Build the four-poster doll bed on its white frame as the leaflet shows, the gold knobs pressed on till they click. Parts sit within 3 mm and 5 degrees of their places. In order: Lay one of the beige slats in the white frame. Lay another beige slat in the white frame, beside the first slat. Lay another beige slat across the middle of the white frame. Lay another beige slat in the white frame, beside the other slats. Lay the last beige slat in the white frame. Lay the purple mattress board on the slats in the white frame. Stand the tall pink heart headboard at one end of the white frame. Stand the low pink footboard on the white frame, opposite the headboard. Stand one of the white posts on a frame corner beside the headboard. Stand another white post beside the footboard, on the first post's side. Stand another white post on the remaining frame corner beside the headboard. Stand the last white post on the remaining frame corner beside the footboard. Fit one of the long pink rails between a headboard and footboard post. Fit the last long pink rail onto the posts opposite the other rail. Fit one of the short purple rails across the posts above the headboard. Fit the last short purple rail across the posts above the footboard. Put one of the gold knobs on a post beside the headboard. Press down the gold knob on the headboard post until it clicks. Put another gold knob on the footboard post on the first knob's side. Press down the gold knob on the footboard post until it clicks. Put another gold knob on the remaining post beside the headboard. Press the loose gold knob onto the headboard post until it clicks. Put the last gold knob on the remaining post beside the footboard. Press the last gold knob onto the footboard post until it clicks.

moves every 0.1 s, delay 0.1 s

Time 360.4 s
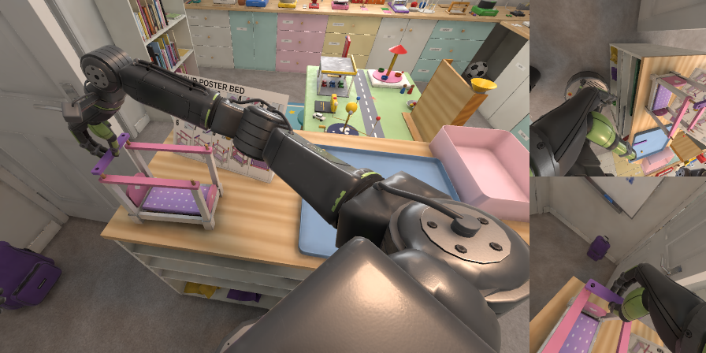C550 R403592349498600498400499509015t515530624i524560625m506560625r489543556l478542551e499566334 L385591274583518553522402498096t515512623i521394624m504394625r487393622l472396602e379535178 E463549

R501502500
R502501499
R502502499
R502501500
R502500500
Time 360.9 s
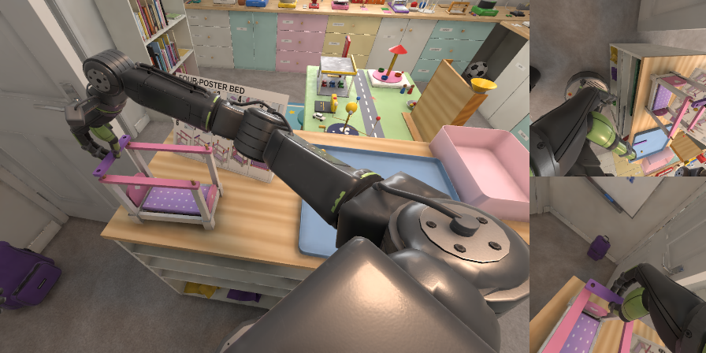C550 R403594349498600498400499510015t515530624i524560625m506560625r489543556l478542551e499567334 L385591274583518553522402498096t515512623i521394624m504394625r487393622l472396602e379535178 E463549

hold
hold
R501501500
R501503500501501500500
R502504499
R502503499
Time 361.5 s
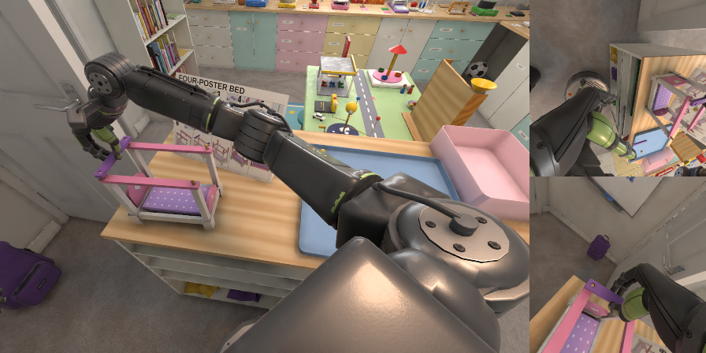C550 R403595349498600499401499510015t515530624i524560625m506560625r489543556l478542551e499568334 L385591274583518553522402498096t515512623i521394624m504394625r487393622l472396602e379535178 E463549

R502503500
R502504500
hold
R502501499t501509498i499496499m500496498
Rt500503500i500499500m500499500
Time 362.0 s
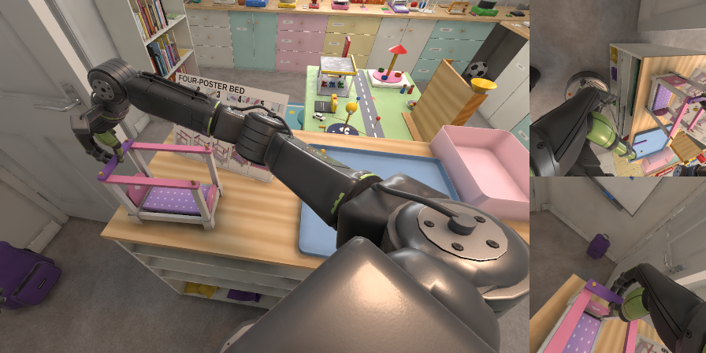C550 R403597349499600499401499510015t515530624i524560625m506560625r489543556l478542551e499569334 L385591274583518553522402498096t515512623i521394624m504394625r487393622l472396602e379535178 E463549

Rt500499500i500501500m500501500
Rt500497500i500503500m500503500
R501500500t500495500i500505500m500505500
Rt500495500i500507500m500507500r500498504l500498504
Rt501498500m500505500r500499504l500499503
Rt501500500r500498507l501498506
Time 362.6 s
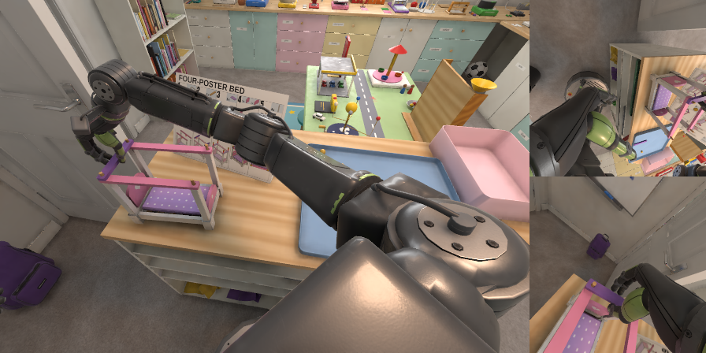C550 R403598349499600499401499510026t514525625i524565625m506566625r489542556l478541552e499569333 L385591274583517553522402498096t515512623i521394624m504394625r487393622l472396602e379535178 E463549

hold
Rt500501500r500500504l500500503
Rr500500502l500500502
Rr500500502
hold
R502497500t500499500i500501500m500501500r500500502l501500501
